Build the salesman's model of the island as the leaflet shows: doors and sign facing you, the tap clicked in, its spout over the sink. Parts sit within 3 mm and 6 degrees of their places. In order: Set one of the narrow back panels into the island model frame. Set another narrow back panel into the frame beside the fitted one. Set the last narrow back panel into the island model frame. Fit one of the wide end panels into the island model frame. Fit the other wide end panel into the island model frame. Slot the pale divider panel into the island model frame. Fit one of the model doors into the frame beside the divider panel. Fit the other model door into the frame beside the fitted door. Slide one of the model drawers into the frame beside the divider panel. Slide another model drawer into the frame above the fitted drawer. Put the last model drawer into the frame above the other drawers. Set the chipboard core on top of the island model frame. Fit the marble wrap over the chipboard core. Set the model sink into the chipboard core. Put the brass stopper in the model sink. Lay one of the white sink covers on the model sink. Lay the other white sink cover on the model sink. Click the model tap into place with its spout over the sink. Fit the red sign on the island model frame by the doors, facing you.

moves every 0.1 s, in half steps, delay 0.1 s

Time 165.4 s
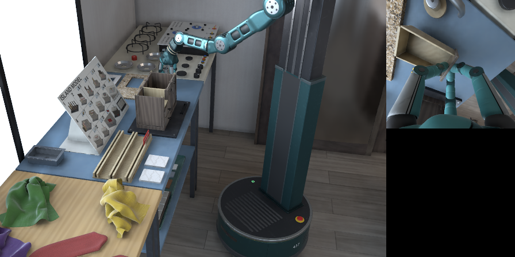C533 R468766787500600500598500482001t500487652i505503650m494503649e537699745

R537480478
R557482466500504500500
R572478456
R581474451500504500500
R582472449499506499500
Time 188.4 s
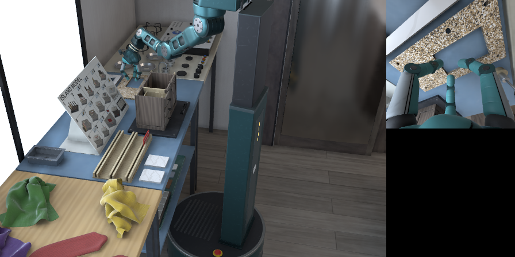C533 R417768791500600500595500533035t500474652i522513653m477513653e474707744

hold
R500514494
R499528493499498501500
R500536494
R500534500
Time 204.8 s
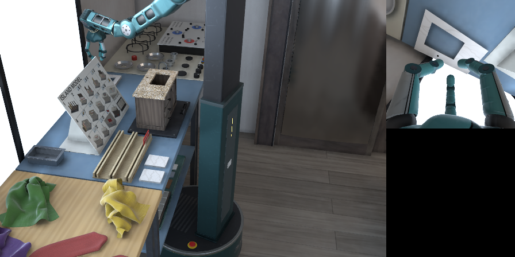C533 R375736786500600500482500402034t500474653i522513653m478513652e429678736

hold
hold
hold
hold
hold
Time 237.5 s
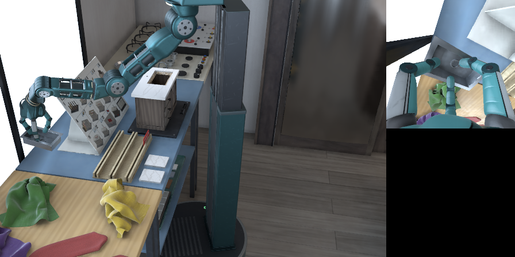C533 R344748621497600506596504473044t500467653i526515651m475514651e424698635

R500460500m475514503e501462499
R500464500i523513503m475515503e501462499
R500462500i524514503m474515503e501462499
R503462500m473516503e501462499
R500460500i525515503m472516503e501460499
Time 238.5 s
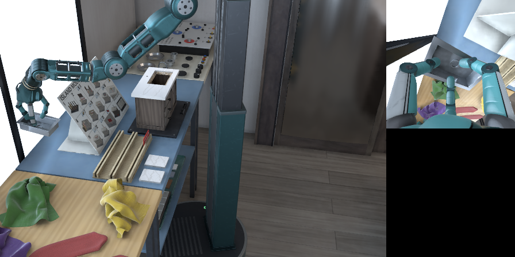C533 R344732621497600506596504473044t500467653i525515651m475515652e424679635

R500496500501500501500i530517503m468519502
Ri531518503m467519502
Ri532518503
Rm466520502
Ri533519502m465520501
R500492500i534520502m464521501
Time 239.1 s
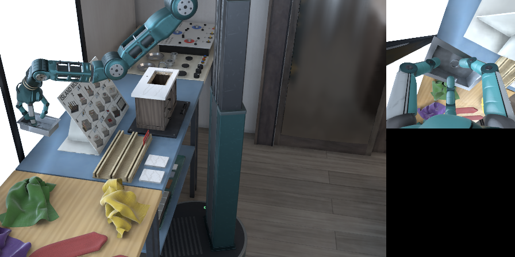C533 R344731621497600507596505473044t500467653i525514652m475515652e425680635

R500472500
R500446500i536521502m463521501
R500420500i536521501
R500400500i537521501m462522500
R500390500i538522501m461522500
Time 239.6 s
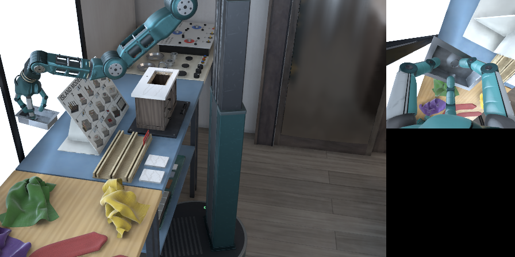C533 R344721621497600507596505473044t500467653i525514652m475515652e424678635

R503392503i539522500m460523500
R506400506500502497500i539523500
R511412511500504497500i540523500m459524500
R523432520500508500500i541524500
R535456530500512500500i541524499m459524499
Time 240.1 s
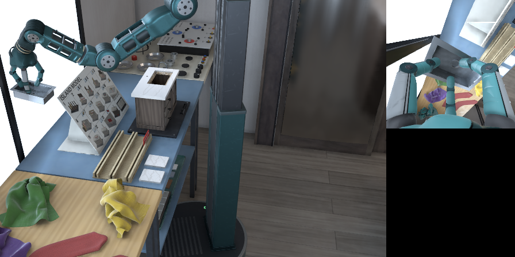C533 R345693623497600507596504472044t500467653i525514652m475515652e418669633

R549478541501518499500
R559492551501522499500
R570510563501526499500
R577520570501530499500i542524500
R580524570500530497500
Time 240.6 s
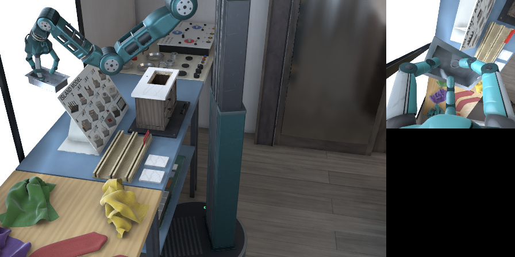C533 R359688635498600507590505456044t500467653i525514652m474515652e422677637

R572522564501524499500
R552518550503508500500
R538512541504498501500
R538510550504506504500
R544512567506520509500
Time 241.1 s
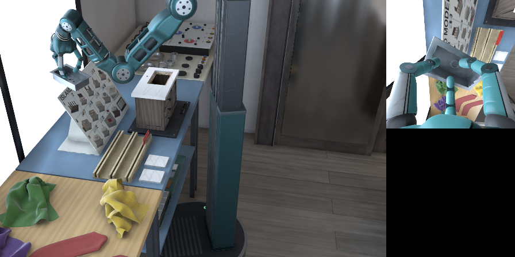C533 R377693651497600509582507443044t500467653i525514652m474515652e433690646

R553514579507528510500
R563514587507532510500
R569514587507532507500
R572516584506532506500
R573518580506530503500
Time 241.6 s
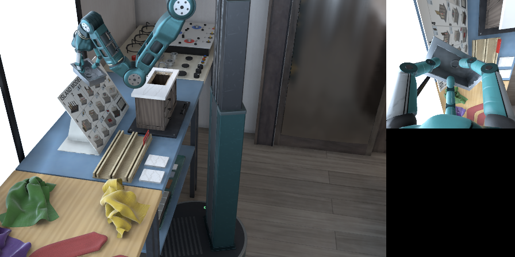C533 R391697671492599515565517426044t500467653i525514652m474515652e442698653

R575520575504530501500
R577522572503528500500
R582522571501528499500
R583524567499528496500
R586526561497526494500
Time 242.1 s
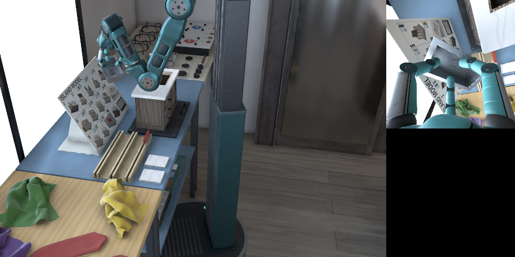C533 R412702692495598519541520411044t500467653i525514652m474515652e457705661

R589530556494526494500
R590530551493526493500
R592532547492526494500
R587532543490526493500
R573526534492524494500
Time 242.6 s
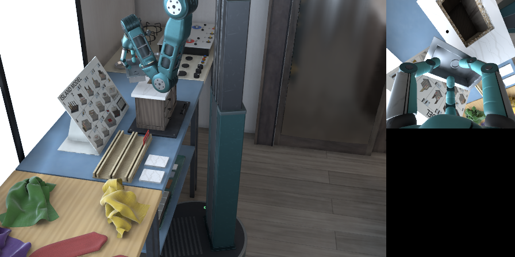C533 R436711708504599513519512403044t500467653i525514652m474515652e472709665

R556520526493522496500
R540512520496524499500
R532510524499524499500
R539512537501524499500
R549514544501524499500
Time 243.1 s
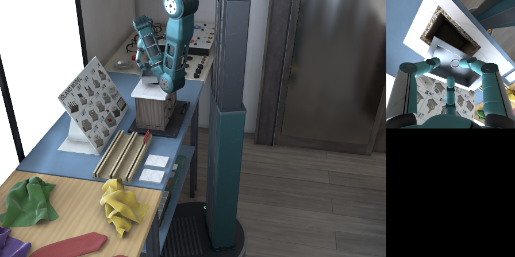C533 R451716715508600505496506400044t500467653i525514652m474515652e478710666

R546512538501518499500
R532508527501512499500
R514504511
hold
R499498499
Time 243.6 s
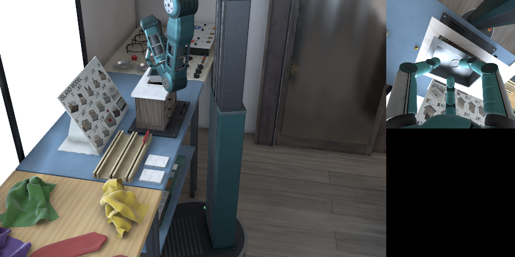C533 R461719724509599505482506402044t500467653i525514652m474515652e480710667

hold
hold
hold
R500500500
hold
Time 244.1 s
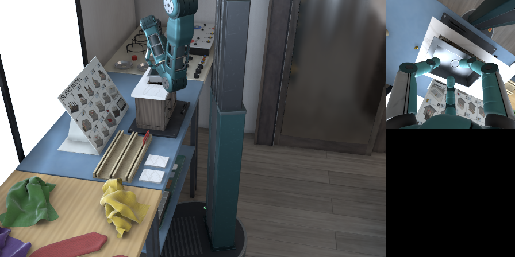C533 R461719724510599505482507402044t500467653i525514652m474515652e480710667

hold
R500502500494500500500
R500504503489500500500
R500506503490502501500
R500512503493502501500
R500514500
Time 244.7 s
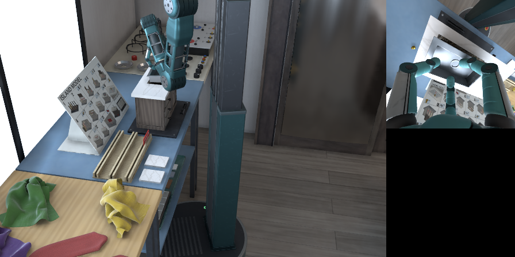C533 R461720724509600499482501402044t500467653i525514652m474515652e479710669

R500512497
R493508493
R489502491
R493504496499500501500
R497508500497500506500
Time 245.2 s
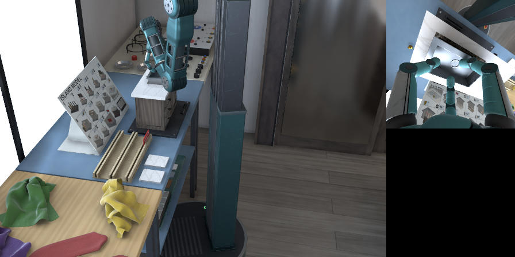C533 R460723723509600498481500402044t500467653i525515652m475515652e480710668

R501514501496500507500
R503516500494500511500
R507516501494500511500
R510510504497500508500
R508504503500502506500
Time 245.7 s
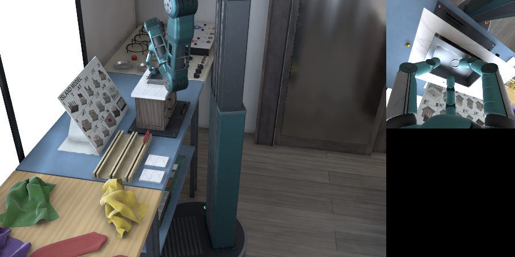C533 R461726724502600494482494402044t500467653i525515652m475515652e482710667

R504500501
R501500501500500500500
hold
hold
hold
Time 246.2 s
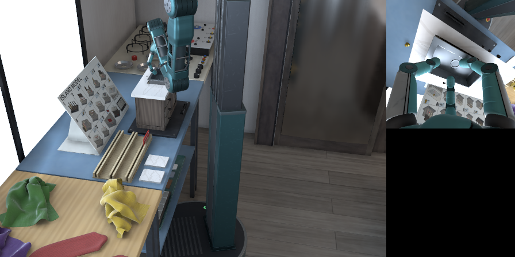C533 R462727724500600493482493402044t500467653i525515652m475515652e482710666

hold
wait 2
R500510500
R499520499501500501500
R499520499
R499516499
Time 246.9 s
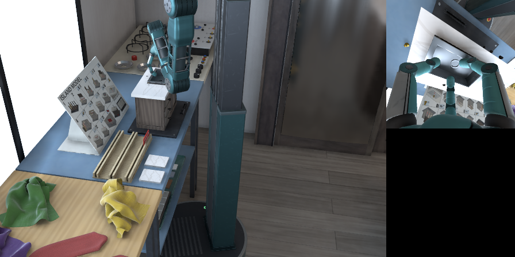C533 R461729724499600494482494402044t500467653i525515652m475515652e483711664

R500512500
R500510500
hold
R501502499
hold
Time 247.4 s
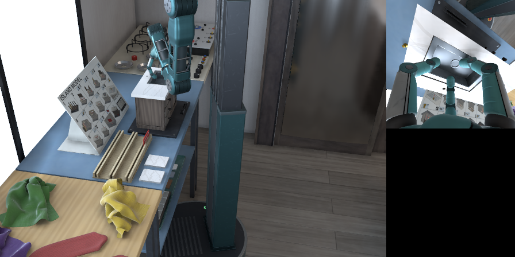C533 R461732724499600494482494402044t500467653i525515652m475515652e484711662

hold
R500500500t500503500i519511504m481511504
Rt500506500i503501502m497502502
Ri498499501m501499501
Rt500506500i496498501m503498501
R500502500t500505500i496497500m504498500
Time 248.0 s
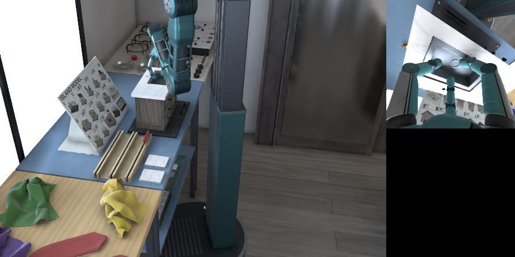C533 R461732724499600494482494402040t500472653i525514653m475515652e485711662

Rt500502499i498499499m502499499
R500496500t500509497i488493495m511494496
R500478500t500501500i499499500m502499500
R500458500500504503500t500501501i499500501
R500454500499516516500t500499500i500500501m500500501
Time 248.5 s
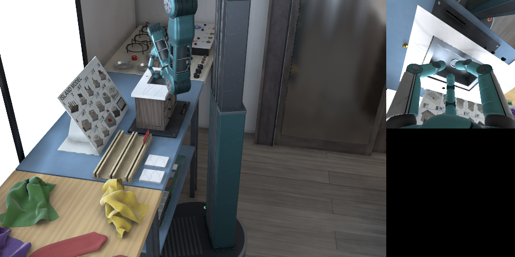C533 R461730724499600494482494402022t500480651i516509651m483510651e484711663

R501462501496528527500t500511495i486492493m513492493
R503470500497530528500t500502499i497498499m503498499
R501476501497526525500t500509497i489493494m511493494
R496484507496518521500t500495503i507504504m494504504
R486490514496516521500
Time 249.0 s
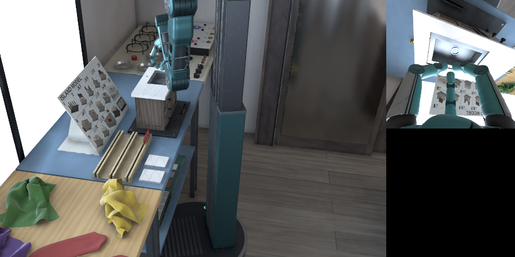C533 R461721724477597495463486408011t500484650i511506649m488507649e483710669

R469498528496528527500i509505504
R456504541494542531500
R446506553490548535500
R439508561489550540500
R440508565490552541500
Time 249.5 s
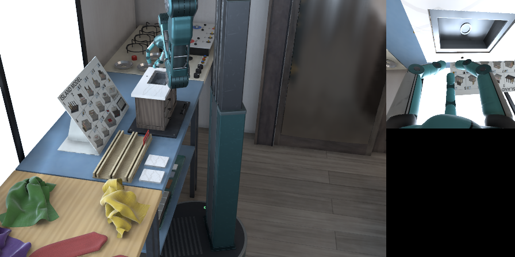C533 R451720733452587500443469424023t500480652i517510652m483510652e482709674

R446506568489554540500
R453504566486554540500
R459504566484554538500
R467506566483554537500
R473506566481556535500
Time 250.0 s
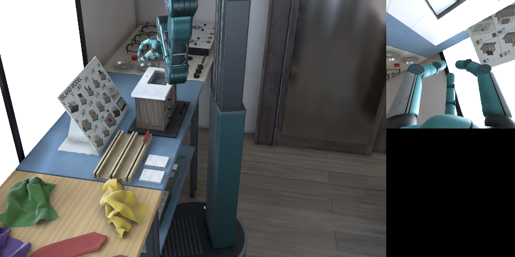C533 R436721752428566521432437463024t500480652i518510652m483510652e481708680

R480510565480556534500
R486512562477556534500
R494514559476556532500
R498518558476556530500
R503522554474556528500
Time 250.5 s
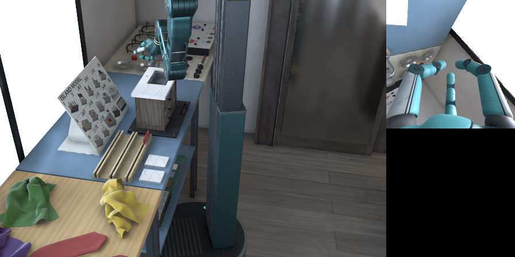C533 R431724770427549548449414511024t500480652i518510652m483510652e480706685

R507524550473556527500
R511528545473556527500
R515532541472554525500
R520534534469554525500
R520538528467556524500
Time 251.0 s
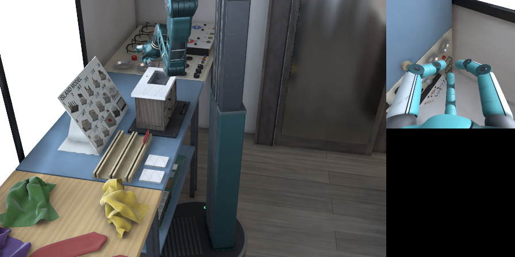C533 R433731784446548569488414550024t500480652i518510652m483510652e479704691

R520542523467556521500
R520542517466554520500
R521544507466554520500
R521544504465554518500
R521546496463554517500
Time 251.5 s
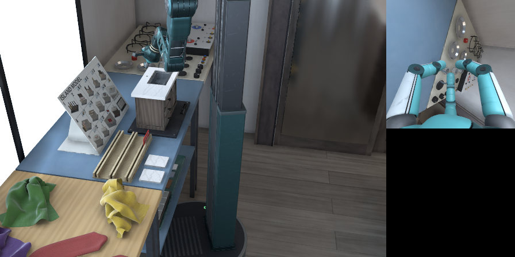C533 R440744790476565572541439568024t500480652i518510652m483510652e477701697

R520546492463554517500
R516546485460554517500
R513544479460552517500
R511540475460552514500
R509540469459552513500
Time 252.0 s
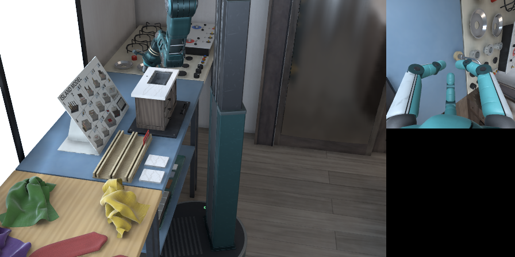C533 R445756786495584554577469556024t500480652i518510652m483510652e477698701

R503534466459552513500
R500532460459552513500
R496526459460550511500
R496524459460546511500
R496518467469536508500
